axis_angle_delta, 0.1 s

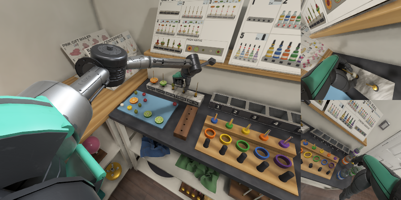R 441 -176 281, 0 0 -100, 100 0 0, 96, tips 15 -12 123, 21 106 124, 4 106 125, -13 107 122, -28 104 102. L 673 332 72, 6 -4 -100, -53 -85 0, 14, tips 15 -26 124, 15 -67 125, 7 -44 71, -10 -41 63, -22 -40 57. Base. Head 41 35. Camera 125 57 515, 53 53 -66, 65 -76 -9

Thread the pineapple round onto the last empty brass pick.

right position: 0.0 0.0 0.0
left position: -0.1 -0.1 1.0; gripper: 1.4; thumb: 0.0 -0.1 0.0; index: 0.0 0.0 0.0; middle: 0.0 0.0 0.2; ring: 0.0 0.0 0.2; little: 0.0 0.0 0.0
base: 0.0 0.0 0.0
